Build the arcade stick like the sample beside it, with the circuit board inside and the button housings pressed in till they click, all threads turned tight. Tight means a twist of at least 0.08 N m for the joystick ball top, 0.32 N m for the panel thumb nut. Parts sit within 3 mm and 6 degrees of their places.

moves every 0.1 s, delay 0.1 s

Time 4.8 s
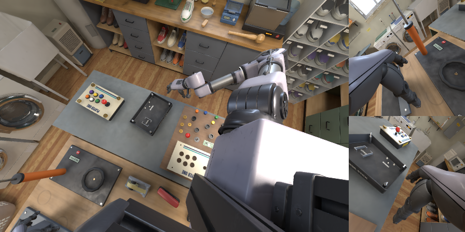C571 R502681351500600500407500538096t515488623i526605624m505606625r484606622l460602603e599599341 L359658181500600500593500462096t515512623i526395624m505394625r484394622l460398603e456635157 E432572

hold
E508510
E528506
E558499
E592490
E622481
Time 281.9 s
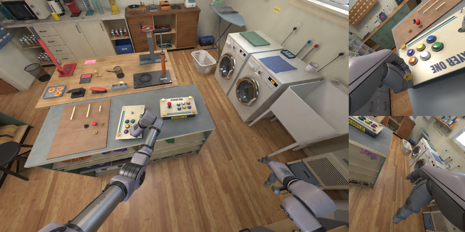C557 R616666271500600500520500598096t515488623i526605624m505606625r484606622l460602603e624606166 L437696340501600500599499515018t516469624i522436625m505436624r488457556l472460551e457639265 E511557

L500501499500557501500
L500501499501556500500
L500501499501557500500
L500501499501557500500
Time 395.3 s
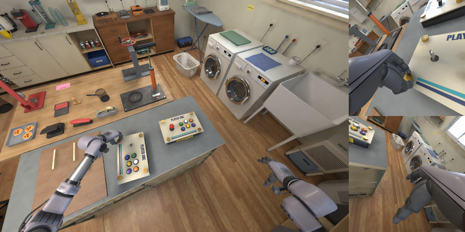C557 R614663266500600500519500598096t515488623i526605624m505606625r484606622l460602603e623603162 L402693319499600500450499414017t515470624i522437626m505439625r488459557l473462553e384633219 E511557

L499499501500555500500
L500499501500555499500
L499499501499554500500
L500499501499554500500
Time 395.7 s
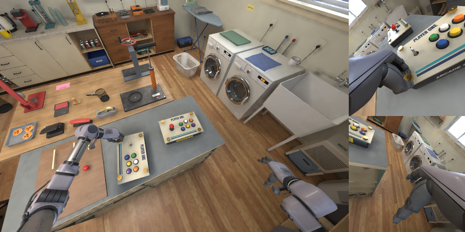C557 R614663266500600500519500598096t515488623i526605624m505606625r484606622l460602603e623603162 L401693319500600501401500484017t516470624i522437626m505439625r488458556l472461551e391630243 E511557

L500499501499554501500
L500499501498551501500
L501499500498533501500
L500499500498513501500t500474490r500499500l500499500
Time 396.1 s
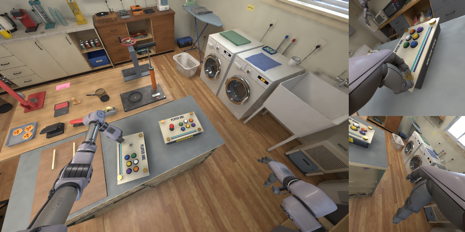C557 R614663266500600500519500598096t515488623i526605624m505606625r484606622l460602603e623603162 L401693320501600501412500548017t516470624i522436626m505439625r488458556l472461551e404628260 E511557

L500499500499503501500
Lt500477492i499516495m500510496
Lt500480494i499514496m500508497
Lt501482494i499513496
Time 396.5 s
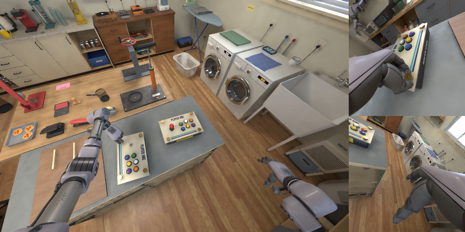C557 R614663266500600500519500598096t515488623i526605624m505606625r484606622l460602603e623603162 L401693319501600500418501558017t515470624i522436626m505439625r488457556l472460551e407627263 E511557

Lt501480493i499514495
Lt501489497i499507498m500504498
L500499501500498500500t500499500i500501500m500501500
L500499500500497500500t500501500i500499500m500499500
L500499500500497501500
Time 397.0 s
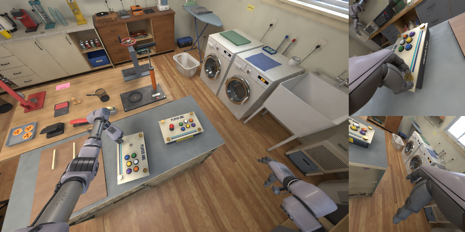C557 R614663266500600500519500598096t515488623i526605624m505606625r484606622l460602603e623603162 L402693319501600500418501557019t515471624i522436626m505438625r488457556l472460551e407627263 E511557

L499499500500486501500t500500499i500499500m500499500
L499499500500467500500t500501500
L498500499500452500500t500504500i500495500m500495500
L499500499500447499500t500505500i501494499m500493499r500502505l500501504
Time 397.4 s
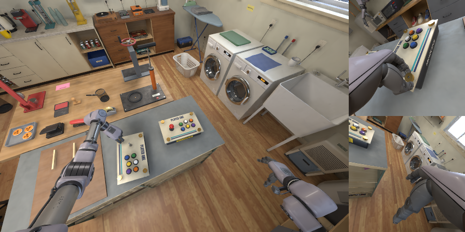C557 R614663267500600500519500598096t515488623i526605624m505606625r484606622l460602603e623603162 L401693320499600500406499535022t515472624i522434626m505437626r488457556l472460551e401629257 E511557

L500500499501445499500t500503500i500496499m500494499r500503506
L500500499501445499500m500497500r500503507l500501504
L501500499501446499500i500501500r500501506l500501504
L501500500501445499500l500501504
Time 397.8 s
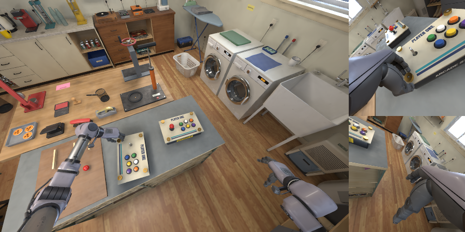C557 R614663266500600500519500598096t515488623i526605624m505606625r484606622l460602603e623603162 L401693320499600499408498461032t515477624i523429625m505430625r489460562l473461555e386630234 E511557

L501500500502446499500l500501503
L502500500502445499500
L502500499501445500500
L501500500501446500500
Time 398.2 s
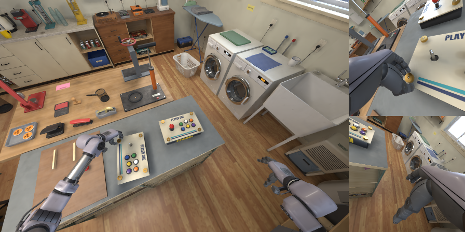C557 R614663266500600500519500598096t515488623i526605624m505606625r484606622l460602603e623603162 L401693319500600499463499407032t515477624i523430625m505430625r489460566l473462559e386634218 E511557

L500500501501444501500
L500500501501444501500
L500500500500444501500
L500500500500446501500
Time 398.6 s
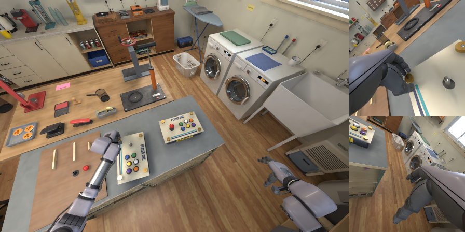C557 R614663266500600500519500598096t515488623i526605624m505606625r484606622l460602603e623603162 L401693320501600500540499409032t515477624i523430625m505430625r489460566l473462559e405646215 E511557

L500500500499446501500
L501500500499446501500
L500500500499446501500
L500500500499444501500
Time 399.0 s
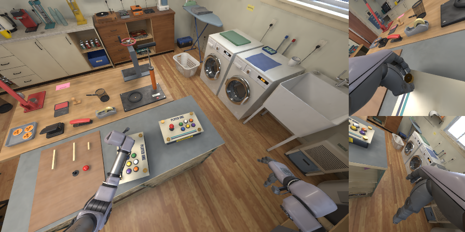C557 R614663266500600500519500598096t515488623i526605624m505606625r484606622l460602603e623603162 L401693319501600500593499463032t515477624i523430625m505430625r489460566l473462559e423650228 E511557

L500500500499444501500
L500501500499446501500
L500501500499456501500
L500499500499477501500
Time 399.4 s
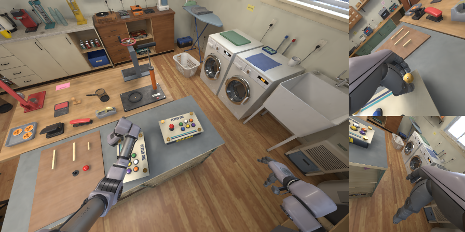C557 R614663266500600500519500598096t515488623i526605624m505606625r484606622l460602603e623603162 L401693320501600501592499540032t515477624i523430625m505430625r489460566l473462559e431644247 E511557

hold
hold
hold
L500501500499502499500t500497500i500504500m500504500
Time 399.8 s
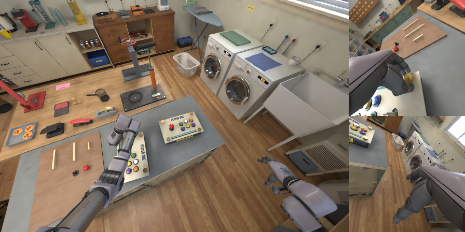C557 R614663267500600500519500598096t515488623i526605624m505606625r484606622l460602603e623603162 L401693320500600500582500557032t515477624i523430625m505430625r489460566l473462559e431642253 E511557

L500501500499503499500t500496500i499505500m500505500
L500500500500504500500i499506500m500505500
L500500500500508500500t500497501i499506500m500505500
L500500500500524500500t500497500i499506500m500505500
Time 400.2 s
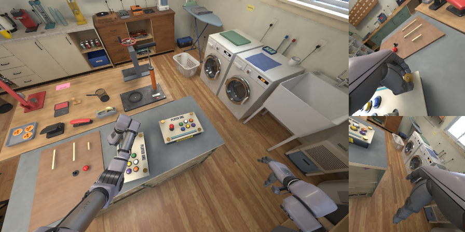C557 R614663267500600500519500598096t515488623i526605624m505606625r484606622l460602603e623603162 L401693320500600500584500554024t515473624i522435626m505434625r489460566l473462559e431642252 E511557

L500500500500542500500t500501500i500501500m500505500
L501501499500551500500t501494499i500505499m500503499
L501500500501554500500t502483495i499510496m500506496r500499498l500500498
L500500501501555500500t503474491i499515494m500511494r500500497
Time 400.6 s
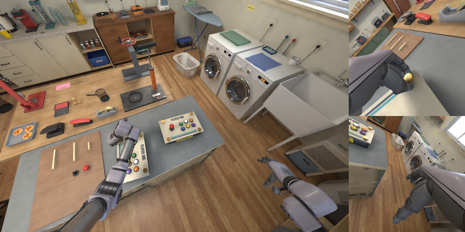C557 R614663266500600500519500598096t515488623i526605624m505606625r484606622l460602603e623603162 L401693319500600499600500506021t515473624i522436626m505438626r489460566l473462559e429648239 E511557

L500500500501554500500t503472490i499517494m500512494l500500497
L500499500501553500500m500512495r500500497
L500499500501554499500r500500497l500500498
L500499501500553499500l500500498
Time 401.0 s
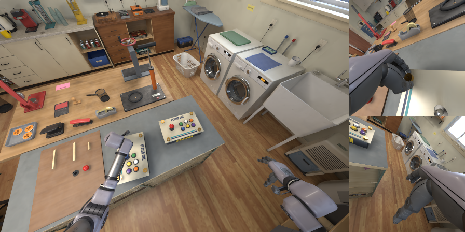C557 R614663266500600500519500598096t515488623i526605624m505606625r484606622l460602603e623603162 L401693319500600499574500433017t514470624i522437626m505439624r489460562l473462556e417650221 E511557

L500499500500553500500r500499497l500500498
L501499500500554500500
L500499500500554499500r500499497l500499498
L500500500500554498500
